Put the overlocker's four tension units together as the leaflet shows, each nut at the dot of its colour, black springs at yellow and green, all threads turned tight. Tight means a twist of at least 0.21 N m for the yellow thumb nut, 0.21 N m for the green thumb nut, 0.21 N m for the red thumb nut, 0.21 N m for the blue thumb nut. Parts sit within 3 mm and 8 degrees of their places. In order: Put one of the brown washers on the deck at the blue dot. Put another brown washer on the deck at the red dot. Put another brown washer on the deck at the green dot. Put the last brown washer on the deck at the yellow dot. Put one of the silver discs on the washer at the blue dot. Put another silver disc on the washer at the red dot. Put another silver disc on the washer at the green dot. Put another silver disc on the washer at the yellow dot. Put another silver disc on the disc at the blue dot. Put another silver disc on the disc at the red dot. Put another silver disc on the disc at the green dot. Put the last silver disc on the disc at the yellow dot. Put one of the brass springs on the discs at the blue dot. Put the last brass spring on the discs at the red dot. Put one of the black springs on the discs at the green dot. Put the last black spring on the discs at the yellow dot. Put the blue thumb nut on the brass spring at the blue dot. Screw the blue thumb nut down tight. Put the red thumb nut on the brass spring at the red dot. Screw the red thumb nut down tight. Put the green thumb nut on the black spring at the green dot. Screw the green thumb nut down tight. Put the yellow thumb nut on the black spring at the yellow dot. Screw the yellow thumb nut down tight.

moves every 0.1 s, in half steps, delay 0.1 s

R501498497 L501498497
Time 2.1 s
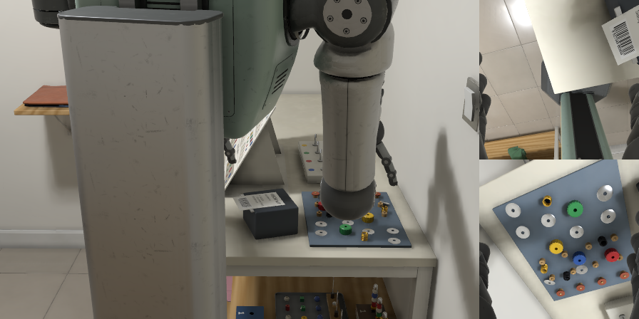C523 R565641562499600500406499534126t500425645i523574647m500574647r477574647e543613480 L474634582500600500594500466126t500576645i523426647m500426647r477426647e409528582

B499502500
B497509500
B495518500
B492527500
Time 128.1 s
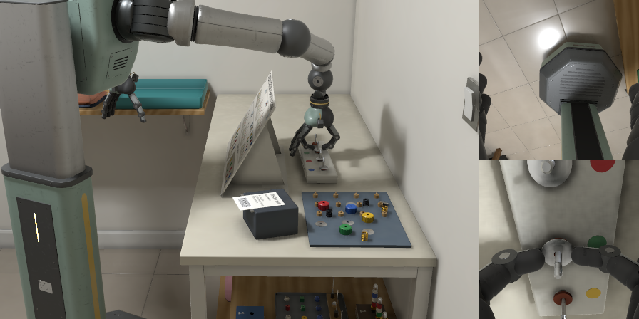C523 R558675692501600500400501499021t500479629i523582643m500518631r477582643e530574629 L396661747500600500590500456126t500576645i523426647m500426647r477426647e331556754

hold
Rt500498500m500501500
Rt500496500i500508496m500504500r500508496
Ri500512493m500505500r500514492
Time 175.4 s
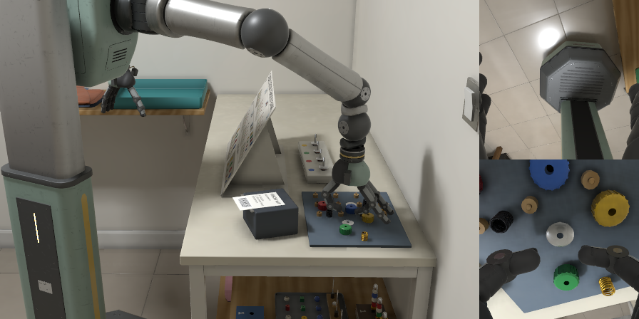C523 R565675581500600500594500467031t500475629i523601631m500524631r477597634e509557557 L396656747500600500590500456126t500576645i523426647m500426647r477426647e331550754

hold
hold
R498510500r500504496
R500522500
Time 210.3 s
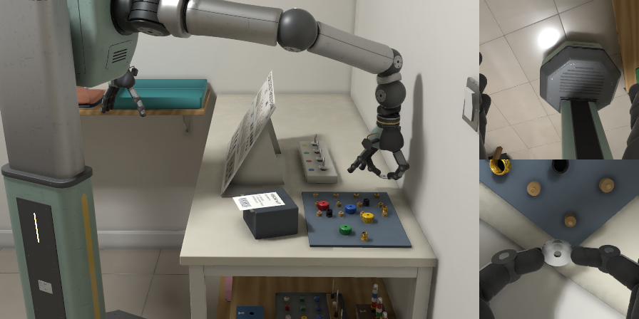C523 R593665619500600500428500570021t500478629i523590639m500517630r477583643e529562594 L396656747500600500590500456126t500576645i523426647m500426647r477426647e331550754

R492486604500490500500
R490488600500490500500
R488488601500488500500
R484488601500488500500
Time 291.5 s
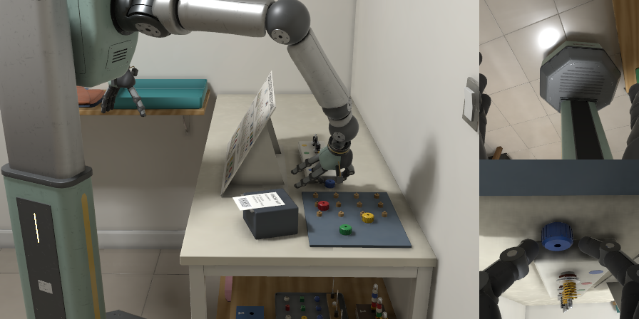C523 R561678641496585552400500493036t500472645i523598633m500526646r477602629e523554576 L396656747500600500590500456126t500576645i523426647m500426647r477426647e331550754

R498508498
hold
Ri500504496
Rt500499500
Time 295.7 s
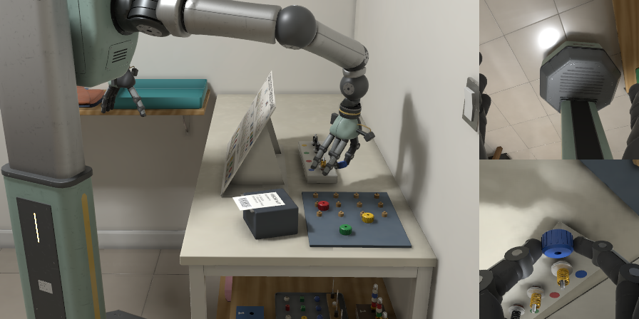C523 R570666644493599508426500433025t500476645i523595636m500519647r477593637e528560589 L396656747500600500590500456126t500576645i523426647m500426647r477426647e331550754

R510498510487470485500r500500499
R508498508487470485500
R508498510487470483500r500499501
R510498510487472483500e505498520
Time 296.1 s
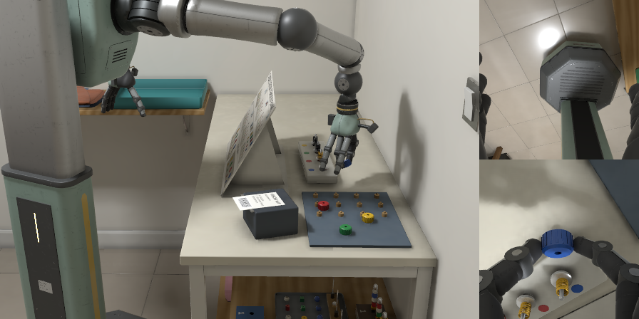C523 R573666646503600498442500418025t500476645i523595636m500519647r477593636e529562594 L396656747500600500590500456126t500576645i523426647m500426647r477426647e331550754

R510498510489472482500e503500514
R510496512491470480500e502498508
R508500506491470480500e500502502
R510498510493470480500
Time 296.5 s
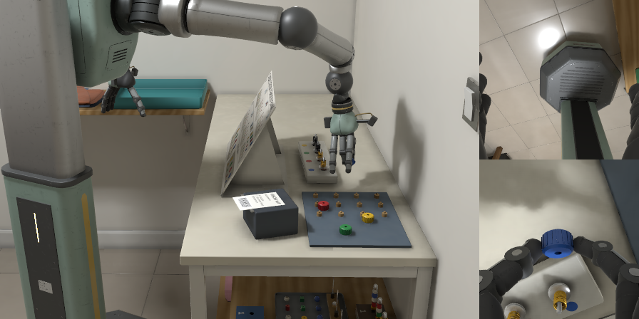C523 R575666648516598492459500409025t500476645i523595636m500519647r477591638e529562596 L396656747500600500590500456126t500576645i523426647m500426647r477426647e331550754

R508500508495470480500
R508500508495470480500
R510500508495472480500i500501499m500493498
R510500508497472480500m500494498r500499500
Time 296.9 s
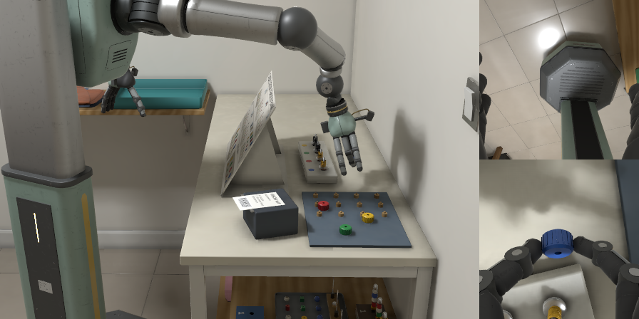C523 R578666650532595493481500402025t500476645i523595636m500519647r477591639e529562594 L396656747500600500590500456126t500576645i523426647m500426647r477426647e331550754

R508502506497472480500m500493498
R506504506497470480500m500495498
R508506508499470480500t500504499m500494498
R506508506499472480500i500502498m500493498r500499501
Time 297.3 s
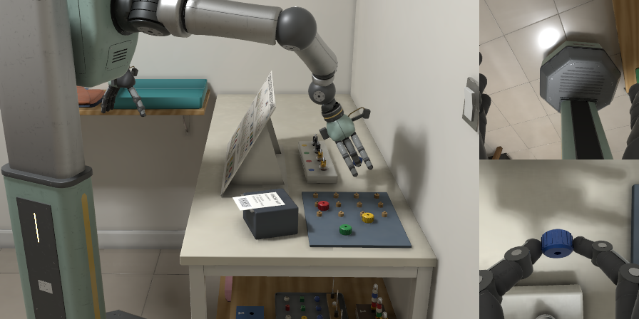C523 R582667652548588501505498400025t500476645i523592638m500519646r477589639e528561591 L396656747500600500590500456126t500576645i523426647m500426647r477426647e331550754

R504508506501472480500t500505499i500501499m500492497r500497502
R502510506503470480500t500506499i500501500m500491497r500495503
R502512502503472480500t500507498i500501500m500490496r500494504
R498512502503472482500i500499500m500490497r500493504
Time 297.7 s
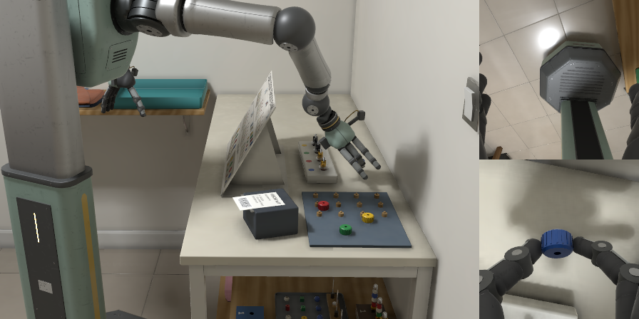C523 R583670654559580513526496404025t500476645i523591639m500519646r477586641e527561587 L396656747500600500590500456126t500576645i523426647m500426647r477426647e331550754

R498514500505472482500r500494503
R498514500507472482500i500498501r500497501
R496512500507472482500r500497501
R496510500505478486500
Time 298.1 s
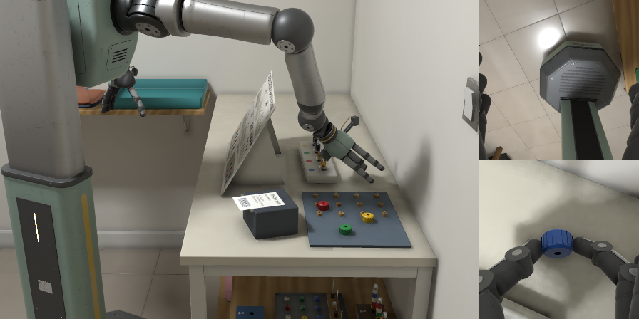C523 R584673655565571528545494411024t500477645i523585642m500519646r477580644e526561584 L396656747500600500590500456126t500576645i523426647m500426647r477426647e331550754

R496510502506486490500
R496510502504492494500t500504499i500505497m500493498r500501500
R496510502t500503499i500507495m500495498r500505498
R498510502i500509494r500508496
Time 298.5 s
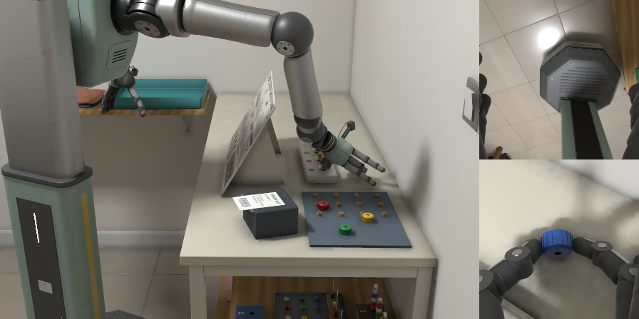C523 R583676655566566536553493416025t500477645i523586642m500519646r477580644e526563584 L396656747500600500590500456126t500576645i523426647m500426647r477426647e331550754

R498512500r500508496
R498512500i500507495r500506496
R498508498
R498504498m500495499r500503498
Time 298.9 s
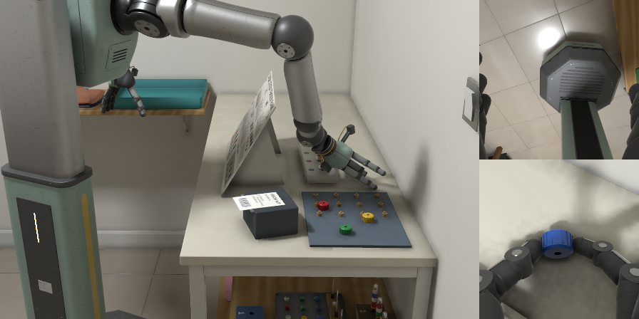C523 R583679655566566536553493416025t500476645i523593637m500519646r477588640e526565586 L396656747500600500590500456126t500576645i523426647m500426647r477426647e331550754

hold
Rt500501500i500501499m500497500r500501500
Rt500499500i500499500m500499500r500498501
Ri500500501m500500499
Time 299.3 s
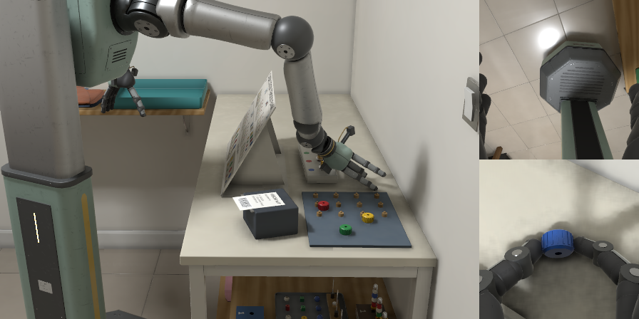C523 R583679655566566536553493416026t500476645i523593637m500520647r477590639e526566587 L396656747500600500590500456126t500576645i523426647m500426647r477426647e331550754

Rt500499500m500501499
Rt500499500i500503498
Rt500498500m500502500
R498496500t500495500i500502499m500505500r500501500
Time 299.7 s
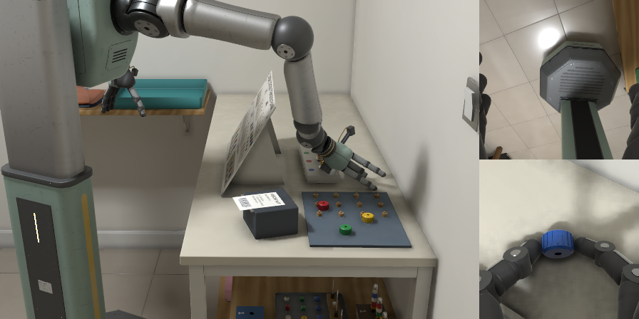C523 R583679655566566536553493416028t500475645i523593637m500521646r477588640e526566587 L396656747500600500590500456126t500576645i523426647m500426647r477426647e331550754

Ri500505496m500506501r500507495
Rt500497500i500506495r500510493
Ri500505496r500511492
Ri500504497m500502500r500508494
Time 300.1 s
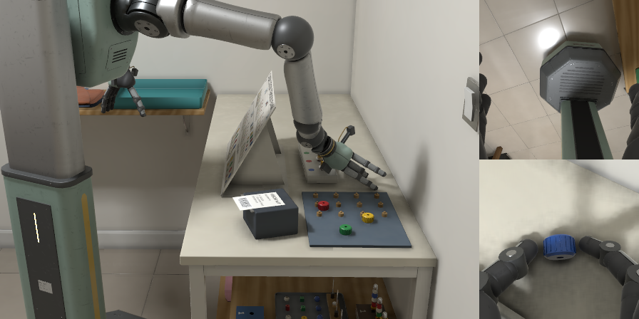C523 R583679655566566536553493416037t500471645i523596635m500526647r477593636e526566587 L396656747500600500590500456126t500576645i523426647m500426647r477426647e331550754

Ri500504497r500505496
Ri500504496
hold
Rr500501499
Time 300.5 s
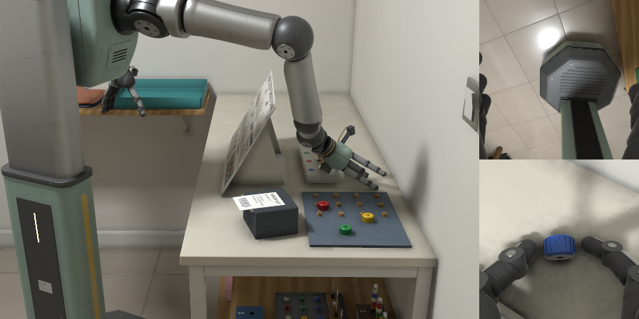C523 R583679655566566536553493416039t500471645i523600631m500528647r477602630e526565587 L396656747500600500590500456126t500576645i523426647m500426647r477426647e331550754

R498498500498500506500
R498496500495500514500i500501499
R500494500489500520500
R502494500485500529500
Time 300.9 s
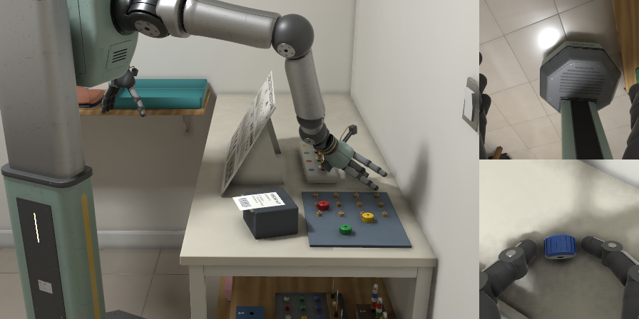C523 R583679655561571534554495416039t500471645i523602629m500528647r477603629e526564586 L396656747500600500590500456126t500576645i523426647m500426647r477426647e331550754

R502494500483502535500
R502494500483502535500
R500496500483502535500
R502496500483500535500
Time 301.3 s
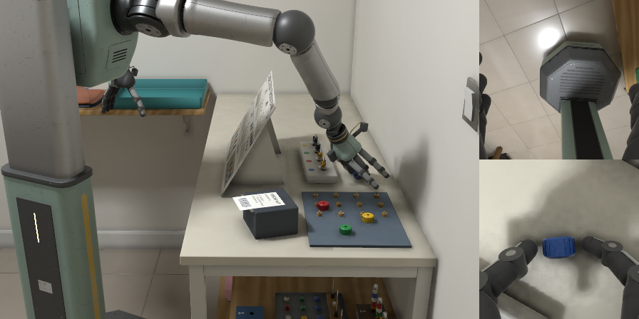C523 R584679656542587525554498416039t500471645i523602629m500528647r477603629e527562587 L396656747500600500590500456126t500576645i523426647m500426647r477426647e331550754

R502494500481500533500
R502496500481500533500
R502498502479500533500e511522582
R500498500479500531500
